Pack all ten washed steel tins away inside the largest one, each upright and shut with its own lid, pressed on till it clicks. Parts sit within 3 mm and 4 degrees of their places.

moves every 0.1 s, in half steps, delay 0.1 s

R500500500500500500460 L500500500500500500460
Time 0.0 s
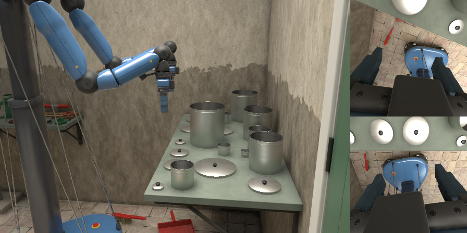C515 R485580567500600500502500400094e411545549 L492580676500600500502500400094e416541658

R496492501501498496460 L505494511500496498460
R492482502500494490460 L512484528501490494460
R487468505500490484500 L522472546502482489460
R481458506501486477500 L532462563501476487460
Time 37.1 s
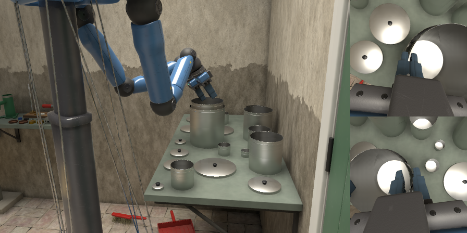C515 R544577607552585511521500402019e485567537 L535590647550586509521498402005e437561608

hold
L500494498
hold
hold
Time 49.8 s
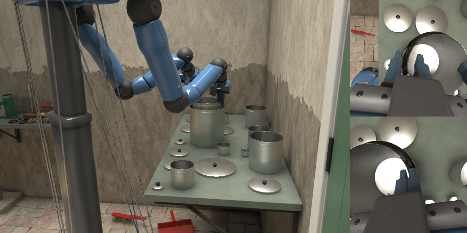C515 R555589623514586549595502469004e497564537 L519576635516585550595500469026e439562595

hold
hold
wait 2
R498496498
hold
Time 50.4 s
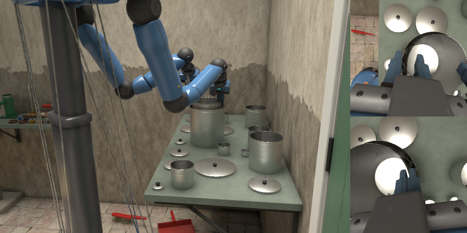C515 R555589623514586549595502469004e497564537 L520576635516585551595500469026e439562595

hold
hold
L500516500
L500532500500500502500
L498542500
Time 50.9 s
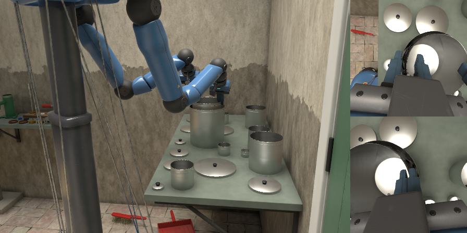C515 R555589623514586549595502469004e497564537 L520579635516585551595501469026e439562595

R500496498 L498542498
L498536498
R502498500 L498528500
R504498499 L492516502
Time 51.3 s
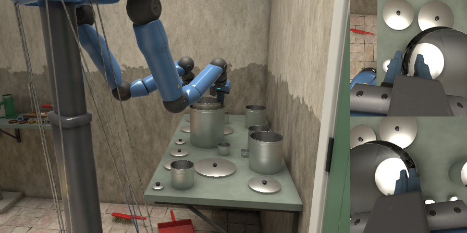C515 R555589623514586549595502469004e497564537 L520587635515585551595501470026e436564594

R505498497502500500500 L484504503
R505498497501500496500 L486498503
R507498496502500491510 L488500503
R511500495502502491507
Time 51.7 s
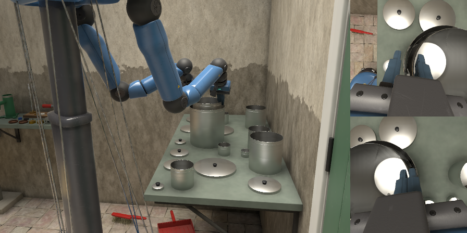C515 R555589623515585550595501470004e497564537 L518589635516585551595500469029e434565594

R515502495501502496514 L490502502
R517502494 L492504502
R515502495500502498509
R517500494 L493504504
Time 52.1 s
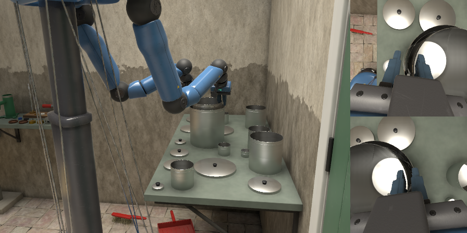C515 R557590623516585551595500470015e497565536 L518589635516585550595500469030e433565594

R517500492499502496500
L492500502500498502500
hold
R507498496
hold
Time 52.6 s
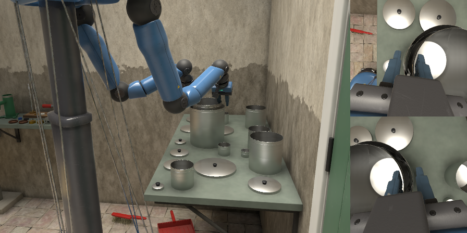C515 R558590622517585550595499470028e497564536 L518590635516585550595500469029e433565594

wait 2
R507512496498502498500 L492516502498498502500
R507528496496502499500 L492532502497498503500
R507538496495502497500 L492542502497498503500
R507542494495502497500 L492544502496498501500
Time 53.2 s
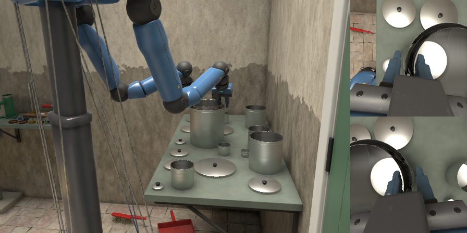C515 R558592622516585550595499470028e497564536 L518592635516585550595500469029e433565594

R507540494 L492540502
R507532494 L490534502
R507520494 L490524502
R507510496 L492514502
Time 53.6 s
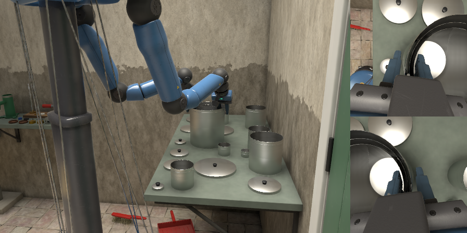C515 R558602622516586548595498470028e496565536 L518602635516587547595499469029e431566594

R505504497 L494506501
R502500498 L496502501
R500500498 L498502500
R498500500 L502502500
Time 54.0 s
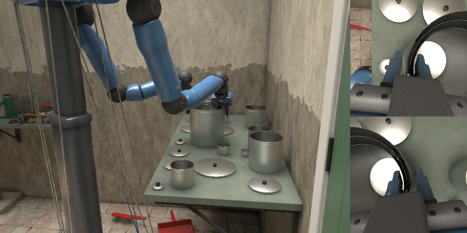C515 R558603622517586547595498470027e496565535 L518604635516586548595499469028e431566594

R496500501 L503502497500500502500
R494496501 L505496497
R494476501 L504476499
R498450498 L500454500
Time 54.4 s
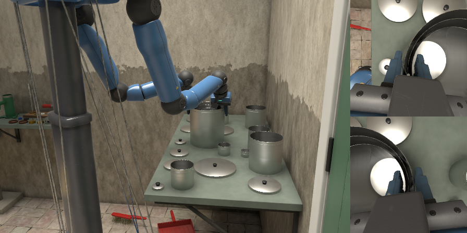C515 R557603622518586547595497469026e495565535 L519604635515587548595500469026e432565594

R500422500 L500428500
R500404498500500500504 L498410500
R504408491500502500500 L494414501500504500500
R512422479498506500500 L489428505500512500500
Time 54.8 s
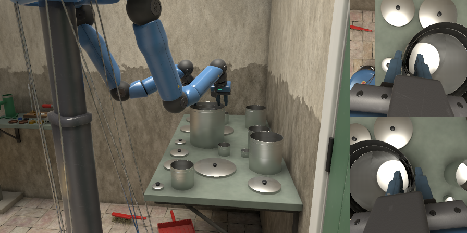C515 R557590623518586548595497469026e497564538 L519592635516586548595500469026e435564595

R524448452500512500500 L477452507500522502500
R537472424500518500500 L469474509500528502500
R545496408500522502500 L466486512500532500500
R548510401500526502500 L463490510500536500500
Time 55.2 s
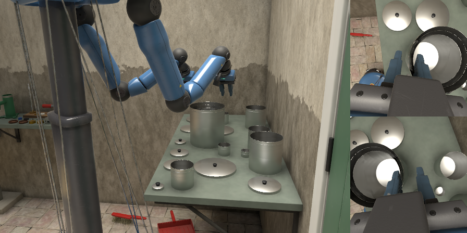C515 R562575612522586546592497461030e500564536 L515578636522587545589500455026e433565596

R548518401502526500500 L463494510500536500500
R548520401502526500500 L464494512500534500500
R546520400500528500500 L464494512500534500500
R546520400500528500500 L464492512500534500500
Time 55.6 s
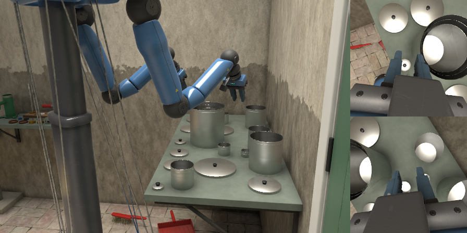C515 R571578593529586543584498446030e497567527 L508576638532587538576500435026e423568597

R546520402500528500500 L464492512500534500500
R546522402500528500500 L468494511500532500500
R546522400500528500500 L475496508500524500500
R546520400502528500500 L482496504500516500500
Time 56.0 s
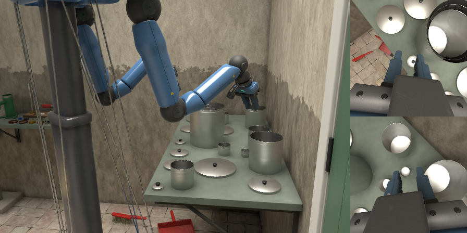C515 R582582571537586536571499430030e495568520 L500575641541587528557500418026e415570597

R546520400502528500500 L490498502500508500500
R544524400500526498500
R543532405500526498500
R539540416500524500500
